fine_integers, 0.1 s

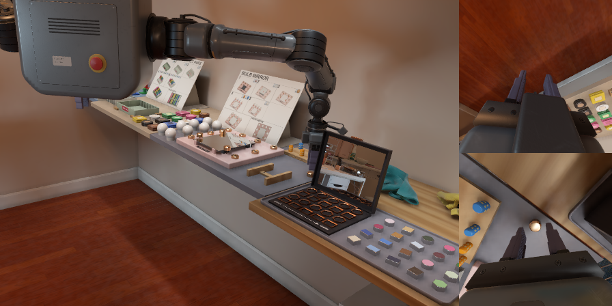R 253 -666 45, 0 0 -100, -100 -3 0, 42. L 479 271 142, 0 0 -100, 100 -4 0, 38. Base. Camera -1099 -500 543, 94 9 -33, 11 -99 5
25318,-66635,4536,22512,-21902,-50,4210,47934,27050,14164,-22660,-21750,32,3836,0,0,0

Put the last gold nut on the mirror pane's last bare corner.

25359,-66589,4055,22489,-21925,-28,4210,47934,27059,14158,-22660,-21749,34,3836,8,-10,1
